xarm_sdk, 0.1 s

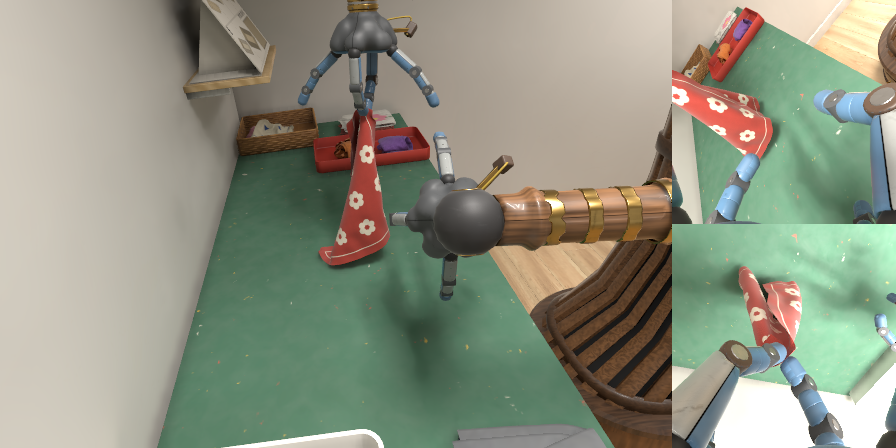R 773 15 355, 6 13 -99, 41 90 14, 0, tips 0 -10 179, 141 0 160, -1 9 176, -140 0 160. L 672 241 210, -13 -86 -50, -99 15 0, 90, tips 0 55 179, 139 0 161, 0 -55 179, -140 0 160. Base. Camera 867 926 644, 0 -85 -52, -99 7 -10
right.set_servo_cartesian([773.3, 15.0, 355.1, 171.9, 0.3, 155.5])
right.set_gripper_position(0)
right.move_thumb(0.0, -10.1, 178.7)
right.move_index(140.6, 0.3, 160.3)
right.move_middle(-0.6, 8.9, 176.4)
right.move_ring(-140.2, 0.2, 160.5)
left.set_servo_cartesian([671.6, 241.3, 210.2, 180.0, -60.1, -98.6])
left.set_gripper_position(391)
left.move_thumb(0.0, 54.8, 179.0)
left.move_index(139.5, 0.2, 160.8)
left.move_middle(-0.1, -54.6, 178.8)
left.move_ring(-140.4, -0.1, 160.4)
base.move(0.0, 0.0, 0.0)

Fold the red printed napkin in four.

right.set_servo_cartesian([755.4, 14.3, 346.7, 172.1, 0.0, 155.6])
right.set_gripper_position(2)
right.move_thumb(0.0, -5.5, 176.3)
right.move_index(140.5, 0.3, 160.4)
right.move_middle(-0.4, -0.7, 170.6)
right.move_ring(-139.5, 0.2, 160.4)
left.set_servo_cartesian([671.5, 241.1, 210.3, 180.0, -60.1, -98.6])
left.set_gripper_position(390)
left.move_index(140.0, 0.2, 160.3)
left.move_middle(-0.1, -54.4, 178.8)
left.move_ring(-139.9, -0.1, 160.0)
base.move(0.1, 0.2, 0.0)
